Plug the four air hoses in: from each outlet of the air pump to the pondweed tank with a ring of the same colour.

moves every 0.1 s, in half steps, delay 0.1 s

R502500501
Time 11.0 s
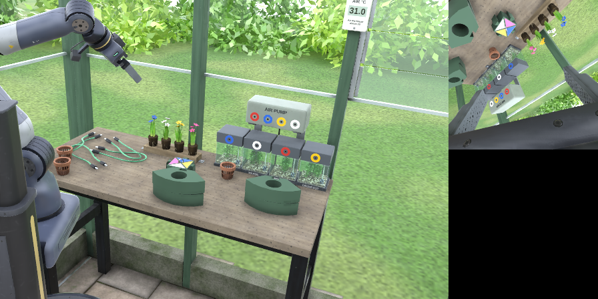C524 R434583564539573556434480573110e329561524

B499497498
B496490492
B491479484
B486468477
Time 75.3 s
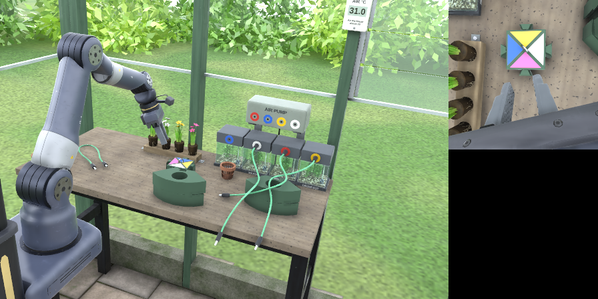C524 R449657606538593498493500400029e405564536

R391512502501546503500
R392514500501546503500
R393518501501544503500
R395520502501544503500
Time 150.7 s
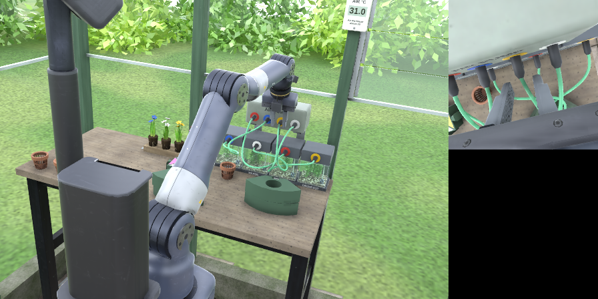C524 R555626595510595529594500467030e508573504

R487438463503500499500
R483432449
R479432440503500499500
R479436437
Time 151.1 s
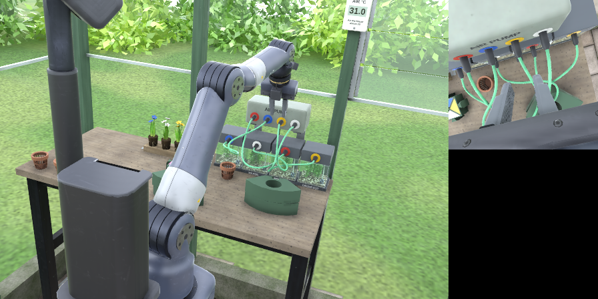C524 R552613585511594531594500467030e503565494

R481442441503502499500
R485454454
R490470469
R495486485
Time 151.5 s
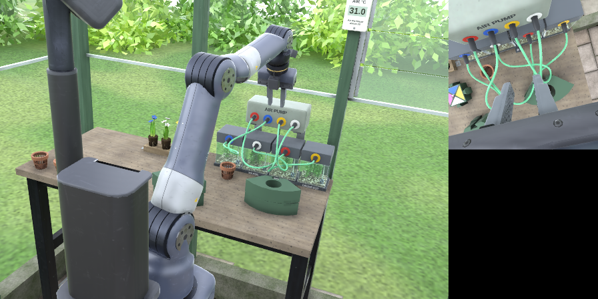C524 R549603575512594532594500466030e498560485

R499494495
hold
R501500498
hold
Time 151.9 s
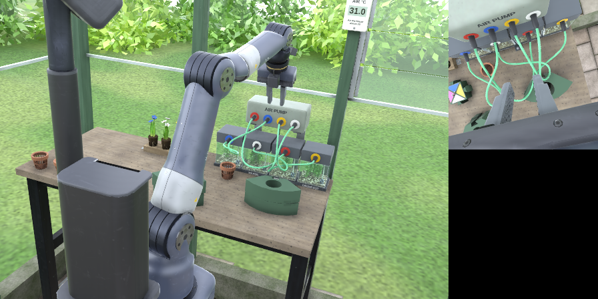C524 R549602575511594532594500466030e498560484

hold
hold
hold
hold
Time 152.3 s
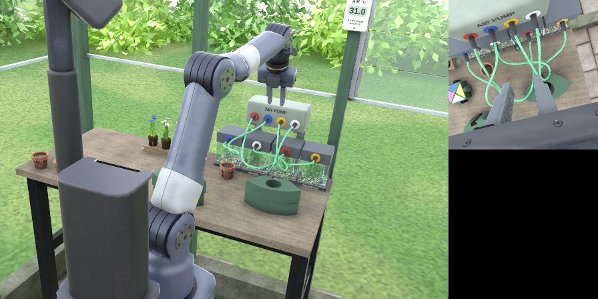C524 R549602575511594532594500466030e498560484

hold
hold
hold
hold
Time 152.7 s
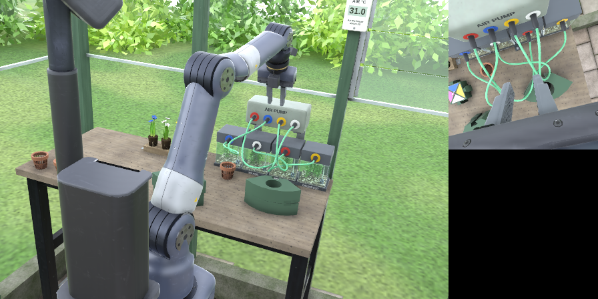C524 R549602575511594532594500466030e498560484

done
